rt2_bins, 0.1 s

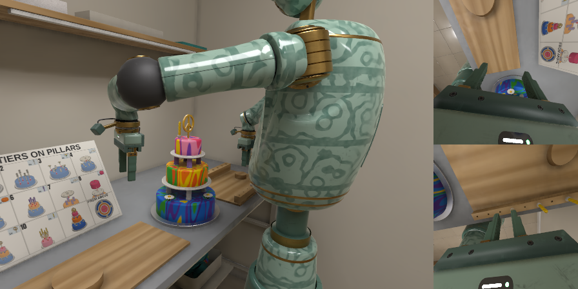R 213 -368 951, 1 1 -100, -26 -96 -1, 24. L 485 168 1031, 1 2 -100, 76 -65 0, 76. Base. Camera 53 824 1292, 24 -95 -21, -96 -26 6

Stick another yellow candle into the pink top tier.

0 120 127 123 128 128 128 200 128 128 128 128 128 128 80 128 128 128
